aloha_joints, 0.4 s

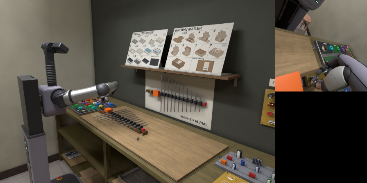R joints 109 42 71 92 -39 -77 -83, 441 -61 95, -1 0 -100, -54 84 0, 7, tips 13 26 105, 13 53 106, 6 36 63, -8 34 55. Torso joints 681. Base. Camera -315 -1461 572, 61 76 -22, 78 -62 0
[1.906, 0.740, 1.232, 1.614, -0.683, -1.336, -1.441, 0.08, 0.013, 0.026, 0.105, 0.013, 0.053, 0.106, 0.006, 0.036, 0.063, -0.008, 0.034, 0.055, 0.681, 0.000, 0.000, 0.000]

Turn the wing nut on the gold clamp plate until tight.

[2.108, 0.913, 1.018, 1.938, -0.897, -0.830, -0.717, 0.08, 0.013, 0.026, 0.105, 0.013, 0.053, 0.105, 0.006, 0.036, 0.062, -0.008, 0.034, 0.055, 0.681, 0.000, 0.000, 0.000]
